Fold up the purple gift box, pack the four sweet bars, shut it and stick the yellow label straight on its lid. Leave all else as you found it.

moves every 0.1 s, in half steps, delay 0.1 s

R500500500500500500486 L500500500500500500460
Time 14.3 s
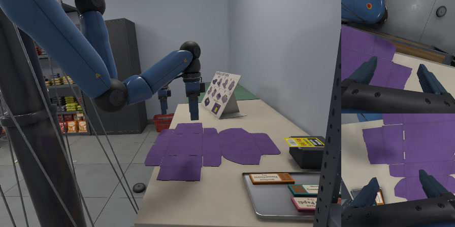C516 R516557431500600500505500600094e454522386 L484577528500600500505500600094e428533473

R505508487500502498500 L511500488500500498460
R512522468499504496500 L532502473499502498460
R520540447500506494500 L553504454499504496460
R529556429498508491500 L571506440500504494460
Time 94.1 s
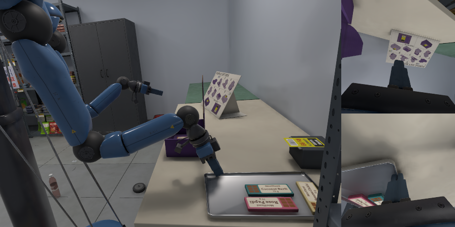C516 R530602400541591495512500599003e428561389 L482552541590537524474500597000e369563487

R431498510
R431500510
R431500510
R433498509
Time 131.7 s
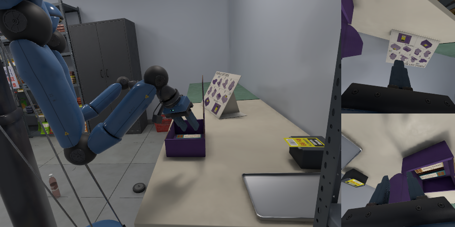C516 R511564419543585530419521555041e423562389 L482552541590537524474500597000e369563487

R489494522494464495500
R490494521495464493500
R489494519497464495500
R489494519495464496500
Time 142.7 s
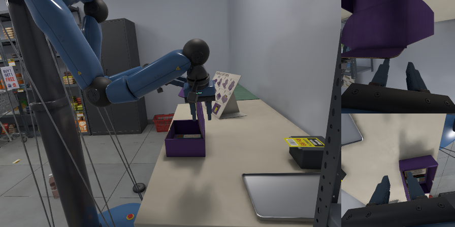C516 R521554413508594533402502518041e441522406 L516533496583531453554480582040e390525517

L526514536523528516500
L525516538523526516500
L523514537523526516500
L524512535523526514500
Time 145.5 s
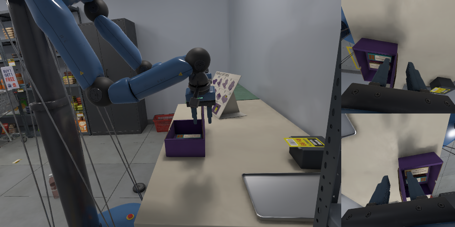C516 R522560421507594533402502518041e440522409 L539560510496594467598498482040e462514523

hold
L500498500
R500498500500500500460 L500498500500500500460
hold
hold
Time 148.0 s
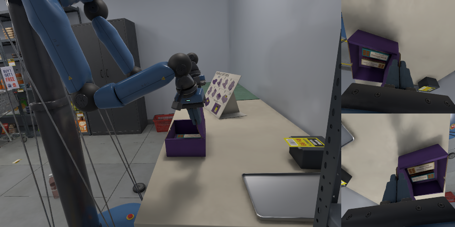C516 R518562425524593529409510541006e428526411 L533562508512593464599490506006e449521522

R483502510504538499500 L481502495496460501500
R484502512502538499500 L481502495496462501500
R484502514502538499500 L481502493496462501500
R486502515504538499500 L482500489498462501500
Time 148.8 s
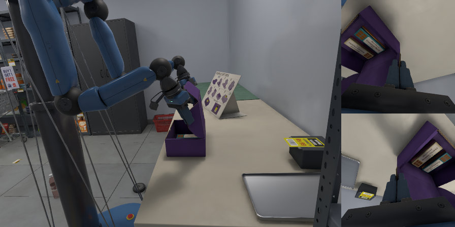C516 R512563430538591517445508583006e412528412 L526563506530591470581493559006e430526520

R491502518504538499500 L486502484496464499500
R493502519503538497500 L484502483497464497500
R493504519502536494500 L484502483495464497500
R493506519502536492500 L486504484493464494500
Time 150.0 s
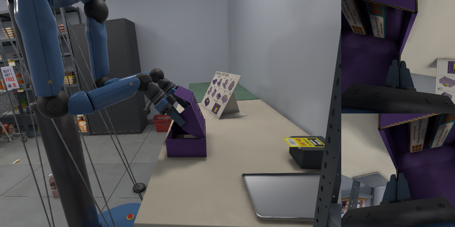C516 R505568441565575487521499598006e401528407 L516568497565575489515501599006e402527522

R483528504494502466500 L481530501494498467500
R485530502494500466500 L483532502494500466500
R487530503494500467500 L485532502494500466500
R489528501495500472500 L489530503495500472500
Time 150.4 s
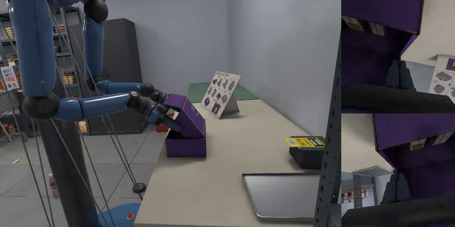C516 R502573442580557483522497597006e395527401 L513573498581557487513504599006e389525526

R493522502496500476500 L491526502496500476500
R495514503498500485500 L494518500498500485500
hold
R500500500
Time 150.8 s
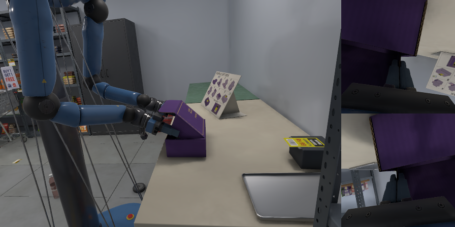C516 R500578442590540482521496598006e396526399 L511578498590540485514505599006e387524527

L498504499
hold
hold
L498504501502502501500
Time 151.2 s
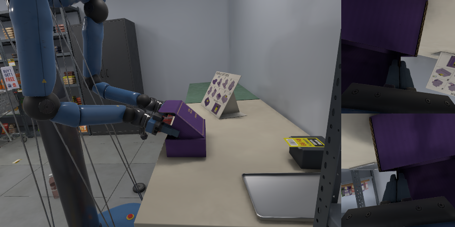C516 R500578442590540482521496598006e396526399 L511578498590540485514505599006e387524527

hold
hold
R502500501
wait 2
L498504499499500502519
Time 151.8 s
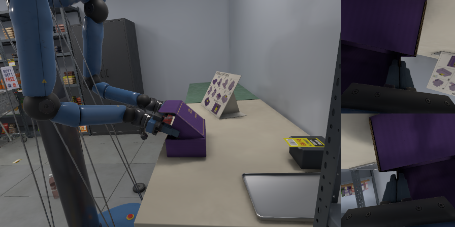C516 R500578442590540482521496598006e396527399 L511578498590540485515504599006e387524527

hold
hold
hold
hold
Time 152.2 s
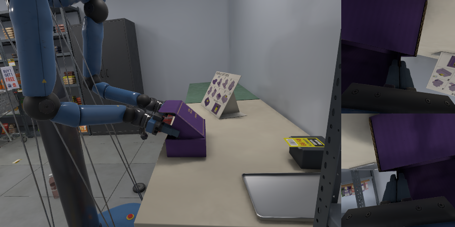C516 R500578442590541482521496598006e396527399 L511578498590540485515505599006e387524527

hold
hold
L489494503
L472486505
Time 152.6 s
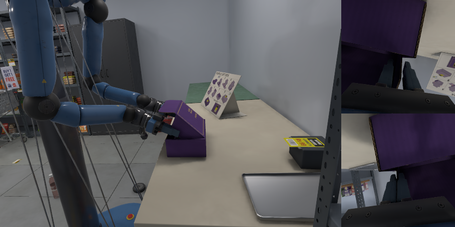C516 R501578442589541482521496598006e396527399 L510578498590541485515505599025e386524527

L458482512502500501500
L453478521504504501500
L459478524505506503500
L477488523505504503500
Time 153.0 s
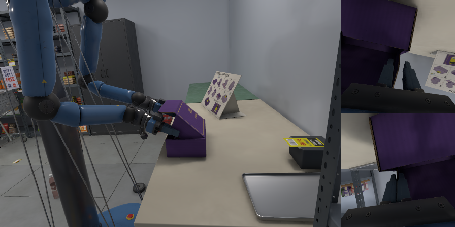C516 R501578442590541482521496598006e396527399 L503575500590542485515504599025e378521528

L495496519506506502500
L503498519506506502500
L505498520505508503500
L506496526507510504500
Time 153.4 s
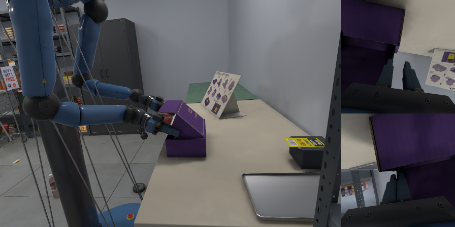C516 R500578442590541482521496598006e396527399 L499573505588544483519500598025e373519524

L508494533509512504475
L515496537513518505500
L525500540518524509500
L534504529522526512500
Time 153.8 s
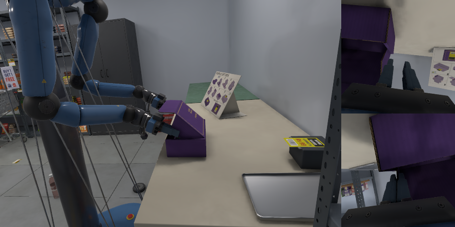C516 R500578442590541482521496598006e396527399 L501572512584549478529494595018e376520514

L542508515524526512500
L547510502522526512500
L551512495522524512500
L552512491522524512500
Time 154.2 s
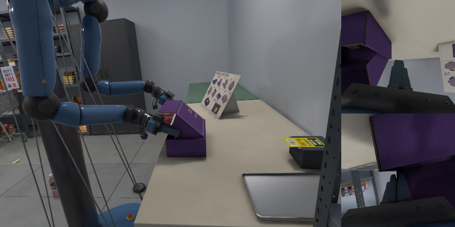C516 R500578442590541482521496598006e396527399 L510573516574560470549482585000e390525513

L551512488522526512500
L550510490522526512500
L552510491522526512500
L552510491522526512500
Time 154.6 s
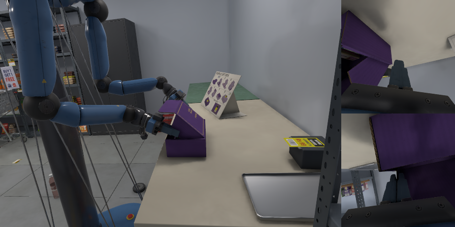C516 R500578442590541482521496598006e396527399 L522576513563571468566474571000e406528518

L551512493522526512500
L550512492522526512500
L550510492522524512500
L548510490522524512500
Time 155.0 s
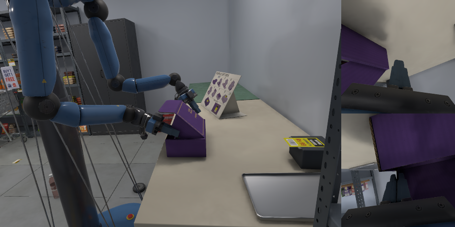C516 R500578442590541482521496598006e396526399 L533579511550581470581470551000e425527520

L545512485522526512500
L538514475522526512500
R502500501 L528514464520526511500
L515516448522526512500
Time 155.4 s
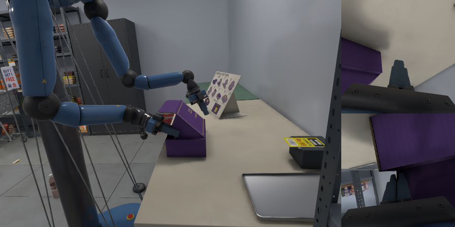C516 R500578442590541482521496598006e396526399 L543582508537590475591471529000e442523520

L503518431522524512500
L496522420522524512500
L493524416522526510500
L492522413520526509500
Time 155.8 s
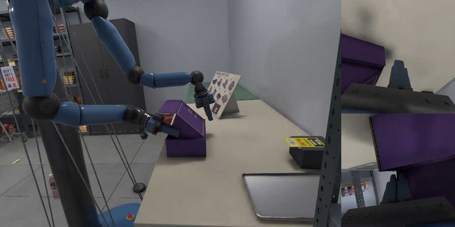C516 R500578443589541482521496598006e396527399 L545586496526595483597476509000e452519514

L491522415520526511500
L484522428516520510500
L473522444511512505500
L471518461505506503500
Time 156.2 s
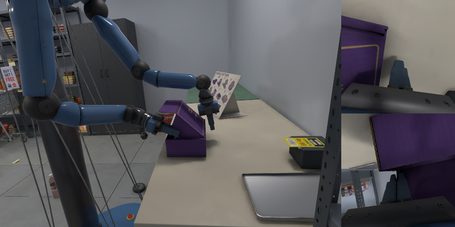C516 R501578443589541482521496598006e396527399 L542592475515599496598485485000e460513503

L475512477
L486506490
L490506497
hold
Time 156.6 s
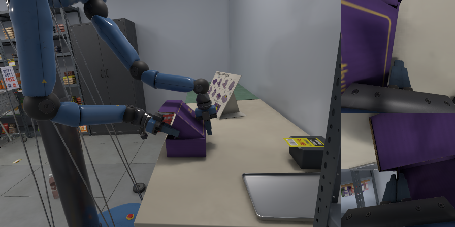C516 R500578443589541482521496598006e396526399 L537594470513599498598487483000e459513500

hold
R502500501500500500519
hold
hold
hold
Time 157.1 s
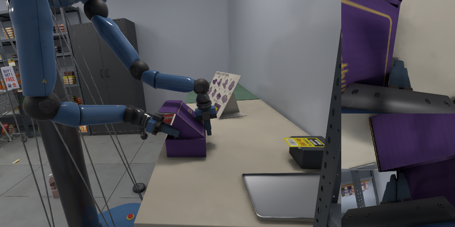C516 R500578443590541482521496598006e396527399 L537594470512599498598488482000e459513500

hold
hold
R498498499
R485492502
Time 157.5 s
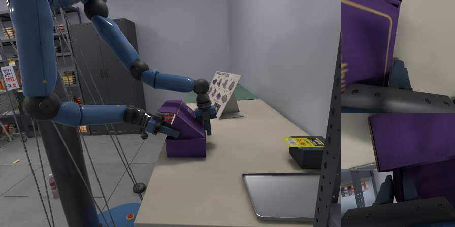C516 R501578443590541482521496598025e396527399 L537594469512599498598488482000e459513500

R467486506
R450478503499500502500
R439472497501500502500
R447476466504496509500
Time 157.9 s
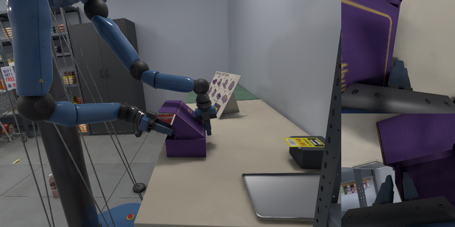C516 R492575443589542482521496598025e395526395 L537594469512599498598488482000e459513500

R465484429508494518475
R477476430510492525500
R483458452511490528500
R492440482513490528500
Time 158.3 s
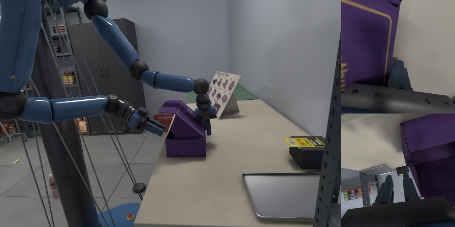C516 R485569431582556489517493598025e381520385 L537594469512599498598488482000e459513500

R499430504513492528500
R500428515511490528500
R502430517511488528500
R504440534513488530500
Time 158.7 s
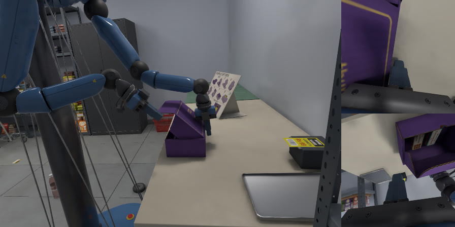C516 R484554431569572501512487598000e373519392 L537594469512599498598487482000e459513500

R508452558511490528500
R510474579509492523500
R513494594508494518500
R515504601506494516500
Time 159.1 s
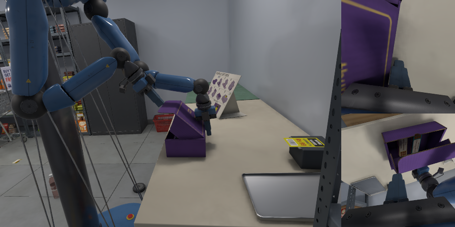C516 R486546445554583512508480598000e387525400 L537594469512599498598487482000e459513500

R515506601506496516500
R513506586505496514500
R508504566504496509500
R505502538503498505500
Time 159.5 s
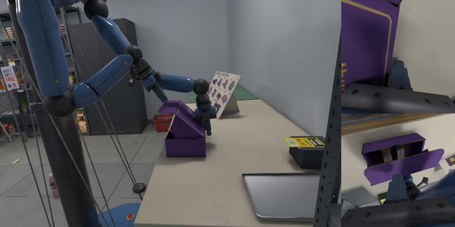C516 R489547465545588517507478597000e404528409 L537594469512599498598487483000e459514500

hold
hold
hold
R494530500 L499506502
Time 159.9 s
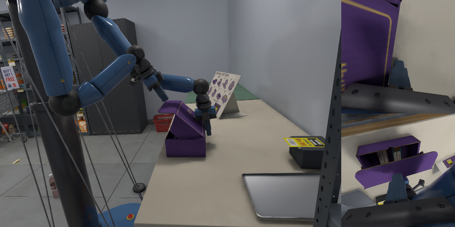C516 R489547468544588518507477597000e408528411 L537594469512599498598487482000e459513500

R489558503 L499508502
R489564501 L499510502
R496556501 L499510502
R502550499 L499510502
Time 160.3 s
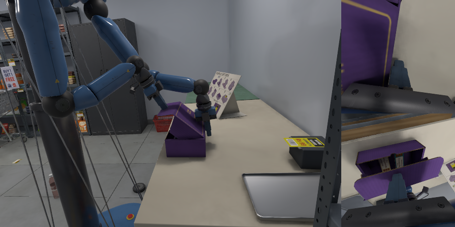C516 R487558468544588518507477597000e404528408 L537595469512599498598487482000e459513500

R507544498 L502512501
R511540497 L502512501
R517536496 L501514502
R520532495501500502500 L501514502
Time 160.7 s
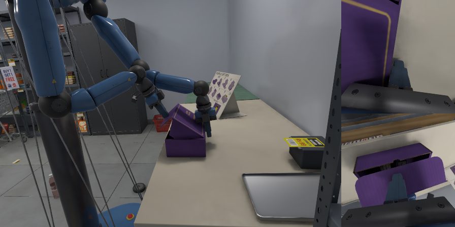C516 R488567468544588518507477597000e402528407 L537596469513599498598487483000e460513500

R522530495501500504500 L501516502
R517528496499500504500 L501518502
R513524497499500504500 L501518502
R509520498500502506500 L501518502
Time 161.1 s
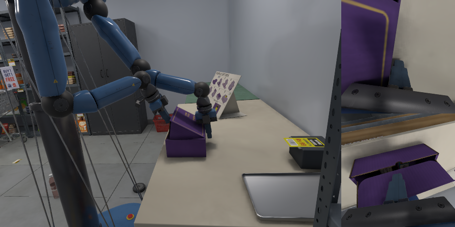C516 R491574468541589519507476597000e404528408 L537598469512599498598488483000e461512499

R506520502502502509500 L499518502
R501520502502500509500 L499520502
R499516502502500509500 L499522502
R498514499502500509500 L501522502
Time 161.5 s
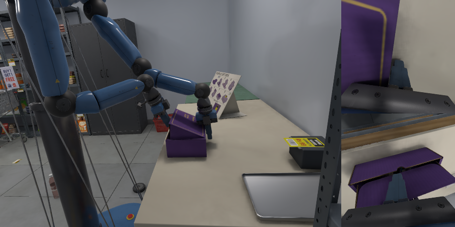C516 R490578468535592520509476597000e405528410 L538599469512599498598488482000e463510499

R500512500502500507500 L501522502499500496500
R502508501
hold
hold
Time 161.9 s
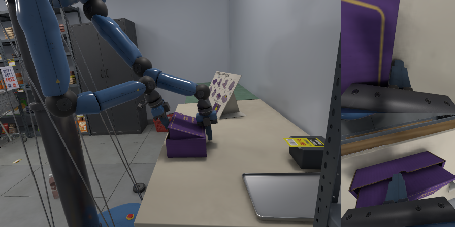C516 R489581468531593521510475596000e406528410 L538601469512599498598488482000e464510498

R506498502
R504494501
R493480502500500500500
R484462504
R496436501499500498500
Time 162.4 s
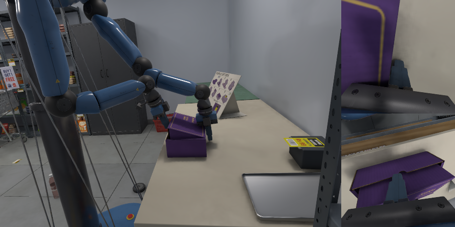C516 R488579468531593521510475596000e405528410 L538601469512599498598488482000e464510498

R514426495495502495500
R541458486487504486500
R555506477482504481500
R537544483487504486500
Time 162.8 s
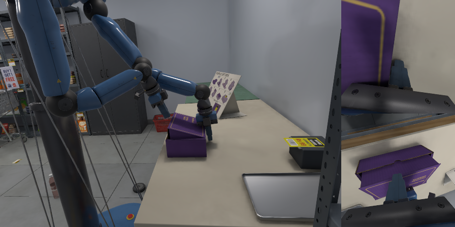C516 R491567467536592516510479597000e407528411 L538601469512599498598488482000e464510498

R512560493493502494500 L499514502
R507558498
R509550498
R507536498
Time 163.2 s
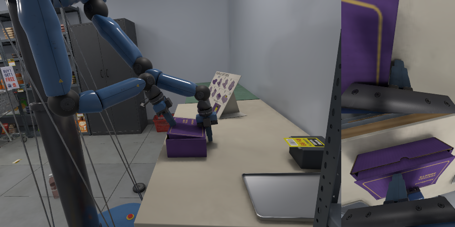C516 R496578464542590509511485598000e407528411 L538602469513599498598487483000e464510498

R502524499
hold
hold
hold
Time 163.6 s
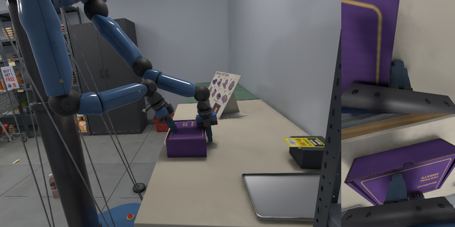C516 R497583464542590510511485598000e408528411 L538602469513599498598487483000e463510498

R500490500 L501482502
R499478498498498499500 L504458501
R498468485491490496500 L509434498
R502464469481482493540 L509420498
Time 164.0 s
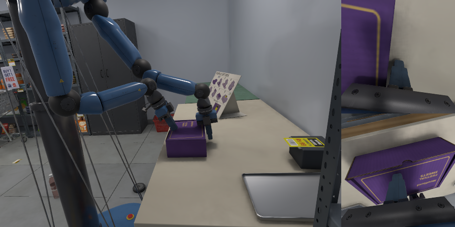C516 R497582464542590509511485598000e407528411 L538600469513599498598487483000e461512499

R516470463475478493540 L511414499
R534478463473478493540 L510416503
R550486465475478493540 L500428525494500500500
R560490468475478493540 L485442550487502503500
